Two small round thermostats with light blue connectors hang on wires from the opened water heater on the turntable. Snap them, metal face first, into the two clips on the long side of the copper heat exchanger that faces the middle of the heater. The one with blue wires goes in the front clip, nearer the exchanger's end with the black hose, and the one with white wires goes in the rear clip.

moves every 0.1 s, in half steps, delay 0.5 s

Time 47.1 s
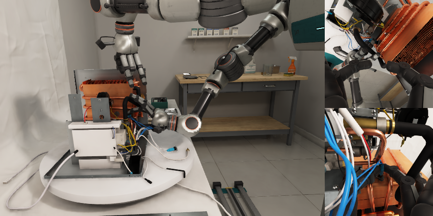C515 R469560449402485509514402485000t500495641i523593635m500511649r477578645e574518489 L467519442489596527446471579024t500522629i523398629m500480631r477397629e531474366

hold
hold
hold
hold
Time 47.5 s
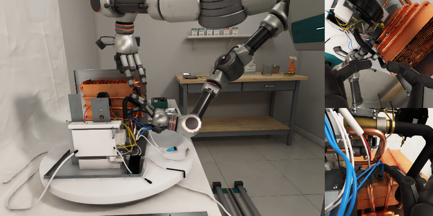C515 R469560449402485509514402485000t500495641i523593636m500511649r477578645e574518489 L467519442489596527446471579024t500522629i523398629m500480631r477397629e531474366

hold
hold
hold
hold
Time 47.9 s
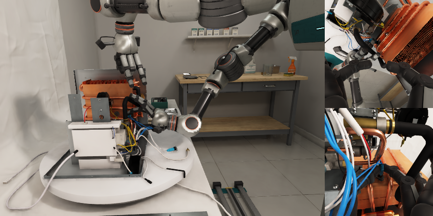C515 R469560449402485509514402485000t500495642i523593636m500511648r477578645e574518489 L467519442489596527446471579024t500522629i523398629m500480631r477397629e531474366

hold
hold
hold
hold
hold
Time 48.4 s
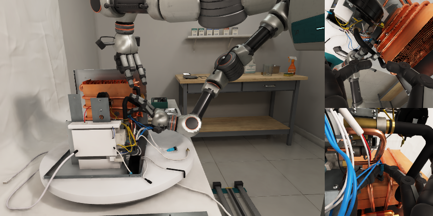C515 R469560449402485509514402485000t500495642i523593636m500511648r477578645e574518489 L467519442489596527446471579024t500522629i523398629m500480631r477397629e531474366

hold
hold
hold
hold
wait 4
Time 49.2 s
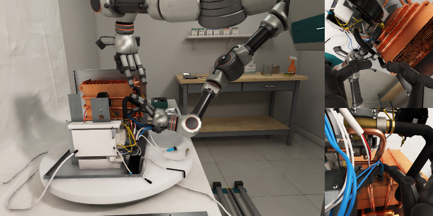C515 R469560449402485509514402485000t500495642i523593636m500511648r477578645e574518489 L467519442489596527446471579024t500522629i523398629m500480631r477397629e531474366

hold
hold
hold
hold
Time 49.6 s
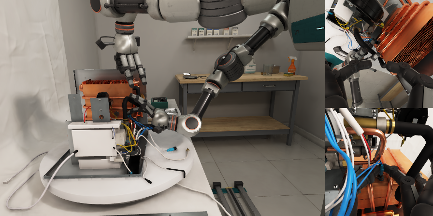C515 R469560449402485509514402485000t500495642i523593636m500511648r477578645e574518489 L467519442489596527446471579024t500522629i523398629m500480631r477397629e531474366

hold
hold
hold
hold
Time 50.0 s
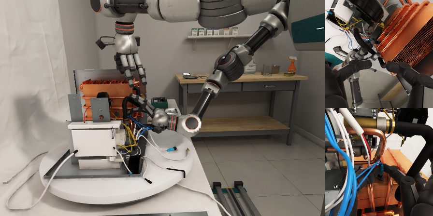C515 R469560449402485509514402485000t500495642i523593636m500511648r477578645e574518489 L467519442489596527446471579024t500522629i523398629m500480631r477397629e531474366

hold
hold
hold
hold
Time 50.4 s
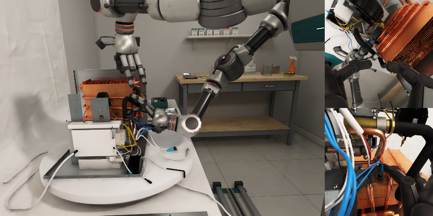C515 R469560449402485509514402485000t500494642i523593636m500511648r477578645e574518489 L467519442489596527446471579024t500522629i523398629m500480631r477397629e531474366

hold
hold
hold
hold
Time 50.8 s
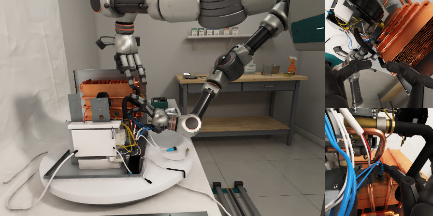C515 R469560449402485509514402485000t500494642i523593636m500511648r477578645e574518489 L467519442489596527446471579024t500522629i523398629m500480631r477397629e531474366

hold
hold
hold
hold
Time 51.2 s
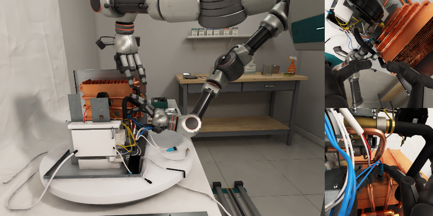C515 R469560449402485509514402485000t500494642i523593636m500511648r477578645e574518489 L467519442489596527446471579024t500522629i523398629m500480631r477397629e531474366

hold
hold
hold
hold
hold
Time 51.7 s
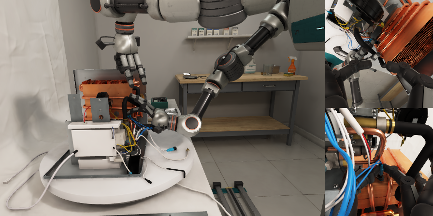C515 R469560449402485509514402485000t500494642i523592636m500510648r477578645e574518489 L467519442489596527446471579024t500522629i523398629m500480631r477397629e531474366

hold
R497502500t500518490i500496503m500456466r500499501
R496502501t500514494m500461474
R496502501500500503500t500511496m500465478
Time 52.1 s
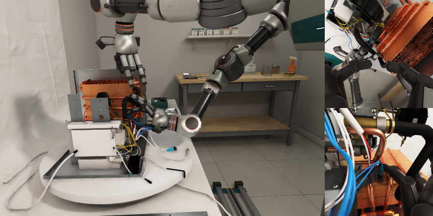C515 R469560449402485509514402485000t500494642i523592636m500510648r477578645e574518489 L467519442489596527446471579024t500522629i523398629m500480631r477397629e531474366

R494502502t500509497m500468481
R494504502t500509497i500494504m500471483
R494504502t500508497m500474485
R496502501499502498500i500494504m500475486
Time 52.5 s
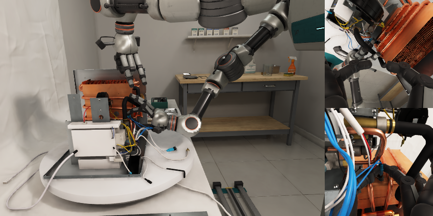C515 R469560449402485509514402485000t500494642i523593636m500510648r477578645e574518489 L467519442489596527446471579024t500522629i523398629m500480631r477397629e531474366

Rt500508497m500476487
Rm500477488
R496504501500500500500t500507497i500494504m500478488
hold
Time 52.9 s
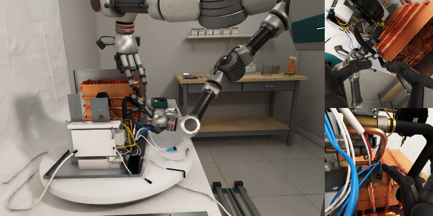C515 R468560449402483509516402486000t500492644i523593636m500510648r477577646e575519487 L467519442489596527446471579024t500522629i523398629m500480631r477397629e531474366

hold
Ri500493504m500479489
hold
hold
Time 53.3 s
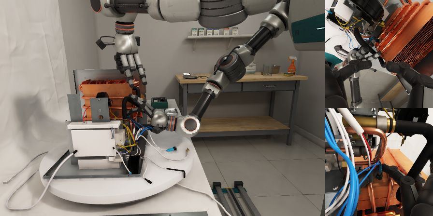C515 R468560449402483509516402486001t500492644i523593636m500510648r477577646e575519487 L467519442489596527446471579024t500522629i523398629m500480631r477397629e531474366

hold
hold
hold
hold
Ri500494504m500480490
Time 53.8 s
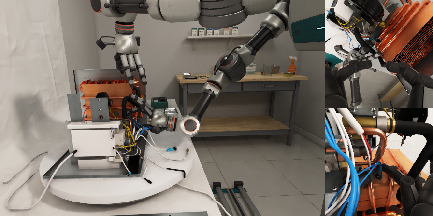C515 R468560449402483509516402487001t500491644i523593636m500510648r477577646e575519486 L467519442489596527446471579024t500522629i523398629m500480631r477397629e531474366

hold
hold
hold
hold
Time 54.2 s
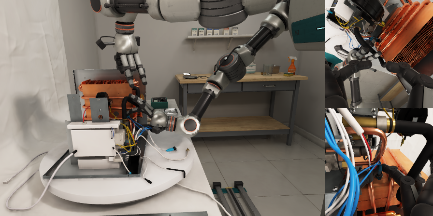C515 R468560449402483509516402487001t500491644i523593636m500510648r477577646e575519486 L467519442489596527446471579024t500522629i523398629m500480631r477397629e531474366

hold
hold
hold
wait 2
Rt500509496m500481491
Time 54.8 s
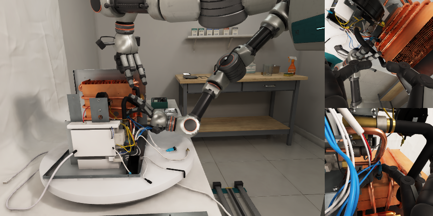C515 R468560449402483509516402487001t500491644i523593636m500510648r477577646e575519486 L467519442489596527446471579024t500522629i523398629m500480631r477397629e531474366

hold
hold
hold
hold
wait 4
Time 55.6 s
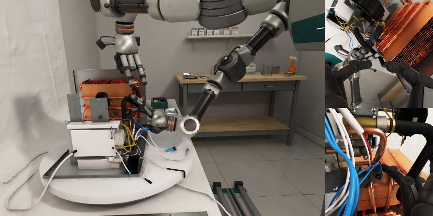C515 R468560449402483509516402487001t500491644i523593636m500510648r477577646e575519486 L467519442489596527446471579024t500522629i523398629m500480631r477397629e531474366

hold
hold
hold
Rm500482491
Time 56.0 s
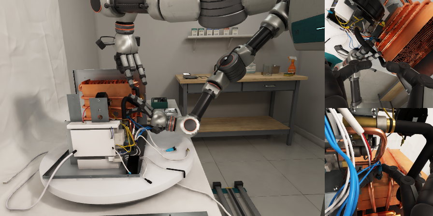C515 R468560449402483509516402487001t500491644i523593636m500510648r477577646e575519486 L467519442489596527446471579024t500522629i523398629m500480631r477397629e531474366

hold
hold
hold
hold
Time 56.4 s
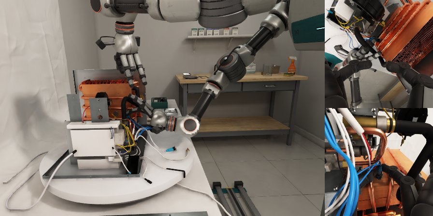C515 R468560449402483509516402487001t500491644i523593636m500510648r477577646e575519486 L467519442489596527446471579024t500522629i523398629m500480631r477397629e531474366

hold
Rt500510495m500483492
hold
hold
hold
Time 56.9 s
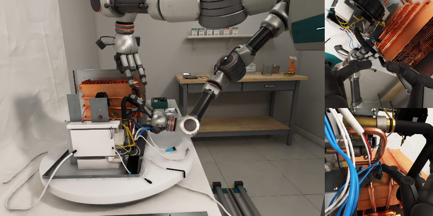C515 R468560449402483509516402487001t500491644i523592636m500510648r477577646e575519486 L467519442489596527446471579024t500522629i523398629m500480631r477397629e531474366

hold
hold
hold
hold
hold
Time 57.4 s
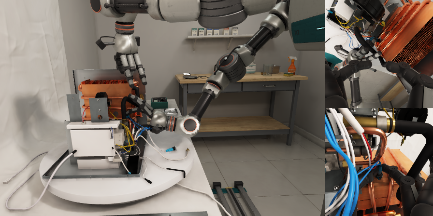C515 R468560449402483509516402487001t500492644i523592636m500510648r477577646e575519486 L467519442489596527446471579024t500522629i523398629m500480631r477397629e531474366

hold
hold
hold
hold
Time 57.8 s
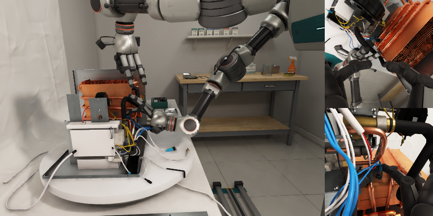C515 R468560449402483509516402487001t500492644i523592636m500510648r477577646e575519486 L467519442489596527446471579024t500522629i523398629m500480631r477397629e531474366

hold
hold
hold
hold
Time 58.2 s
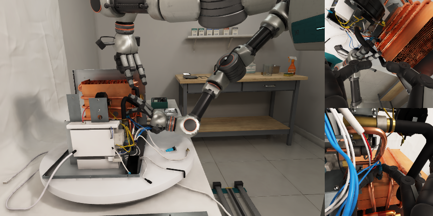C515 R468560449402483509516402487001t500492644i523592636m500510648r477577646e575519486 L467519442489596527446471579024t500522629i523398629m500480631r477397629e531474366

hold
hold
hold
Rt500510495i500493504m500484493
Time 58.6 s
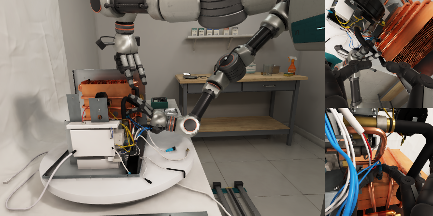C515 R468560449402483509516402487001t500492644i523592636m500510648r477577646e575519486 L467519442489596527446471579024t500522629i523398629m500480631r477397629e531474366

hold
R498502501
R497502503
R495502504502502499500
R494502505
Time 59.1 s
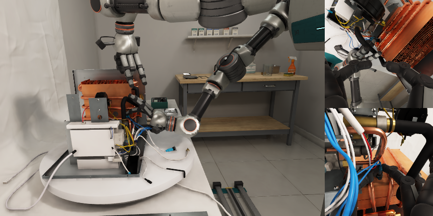C515 R468560449402483509516402487001t500492644i523592637m500510648r477577646e575519486 L467519442489596527446471579024t500522629i523398629m500480631r477397629e531474366

R493502504500502497500
R493504504t500510495i500494504
R491504505502500496500
R491502505500500494500
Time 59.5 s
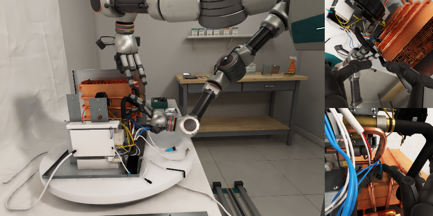C515 R468560449402483509516402487001t500492644i523592637m500510648r477577646e575519486 L467519442489596527446471579024t500522629i523398629m500480631r477397629e531474366

R491502505500502494500
R490502506502502496500
R488502505502502496500i500493504m500482492
R488502505
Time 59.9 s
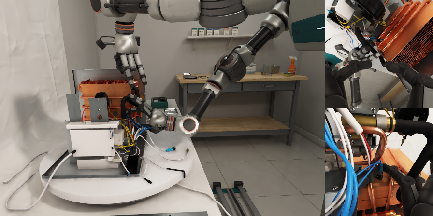C515 R467560450402483510515402487001t500493643i523593636m500511649r477577646e575519485 L467519442489596527446471579024t500522629i523398629m500480631r477397629e531474366

R488502505500502494500
R488502505i500494504
R490502504502500496500
Ri500495504
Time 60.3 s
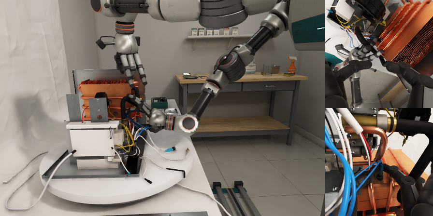C515 R466560450402485509513402487000t500493643i523594635m500511649r477577646e575518486 L467519442489596527446471579024t500522629i523398629m500480631r477397629e531474366

hold
hold
R497502503
R501502502500502500500
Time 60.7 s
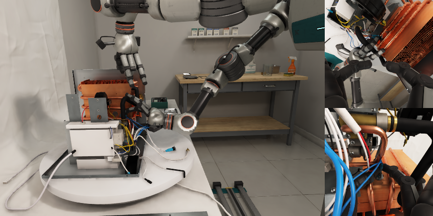C515 R465560450401487510512402487000t500493643i523596633m500511649r477578645e574518487 L467519442489596527446471579024t500522629i523398629m500480631r477397629e531474366

R503502500
R506502500500502500500
R507502499i500493504
R507502499500500503500
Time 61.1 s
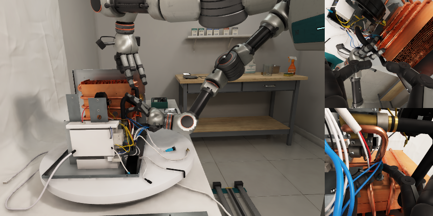C515 R465560450401488509511402487000t500493643i523597633m500511649r477578645e574517487 L467519442489596527446471579024t500522629i523398629m500480631r477397629e531474366

R507502499i500493504
R506502498500500503500
R503502497
hold
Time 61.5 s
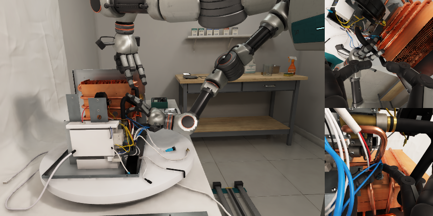C515 R466560450401487510512401488000t500493643i523596634m500511649r477578645e574518488 L467519442489596527446471579024t500522629i523398629m500480631r477397629e531474366

hold
R499502498501504504500
R499506498501508507500
R504520499503508503500e520510443
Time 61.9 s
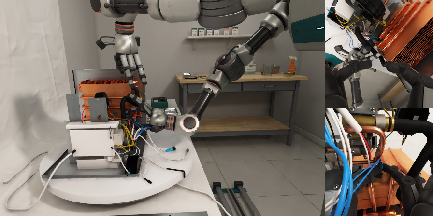C515 R467560450402485510513402488000t500493643i523592636m500511649r477578645e574518488 L467519442489596527446471579024t500522629i523398629m500480631r477397629e531474366

R503512500502508506500e521508445
R494492500501508507500i500496503e519508457
R493488498i500496503m500480491e509504479
R496496501500502500500i500496503e503500495
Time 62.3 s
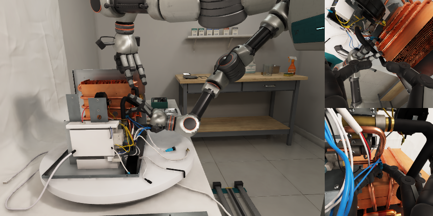C515 R467560450402484511515402488000t500493643i523591636m500511649r477578645e575519485 L467519442489596527446471579024t500522629i523398629m500480631r477397629e531474366

Re500500497
Ri500495503
Ri500495503
hold
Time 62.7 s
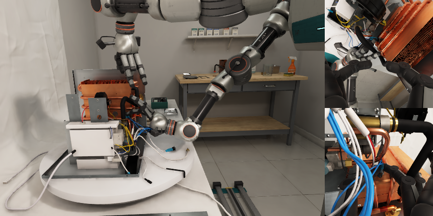C515 R468561449404478515520403487000t500494642i523592636m500512649r477578645e580521474 L468519442489596527446471579024t500522629i523398629m500480631r477397629e531474366

hold
Re494496505
Re477488520 L498500501
Re464486534 Le498508501
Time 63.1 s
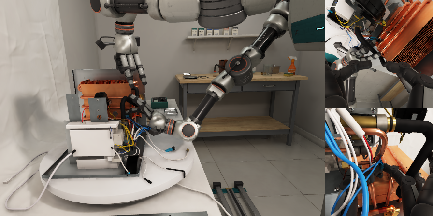C515 R467560450404478516520403487000t500494642i523591637m500512649r477578645e580521474 L467519442489596527446471579024t500522629i523398629m500480631r477397629e531474366

Re459490541 Le497512500
Re460494540 L497498500e497514500
Re465498536 Le497516500
Re471502531 L500500500e497516503
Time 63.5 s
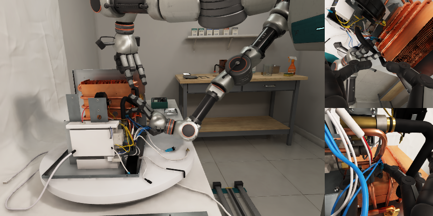C515 R467560450404478516520403487000t500494642i523591637m500512649r477578645e579521474 L467519442489596527446471579024t500522629i523398629m500480631r477397629e531474366

Re478504524 Le498516501
Re485504516 L500500500e498512501
R500502500e491504511 L500502500e498508501
hold
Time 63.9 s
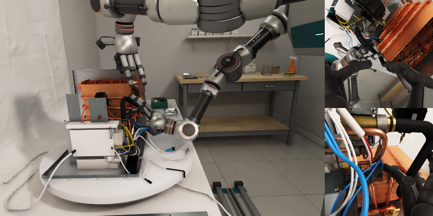C515 R467560450404478516520403487000t500494642i523591637m500512649r477578645e571518482 L467519442488596527446471579024t500522629i523398629m500480631r477397629e530476367

hold
hold
hold
R496500498498504501500
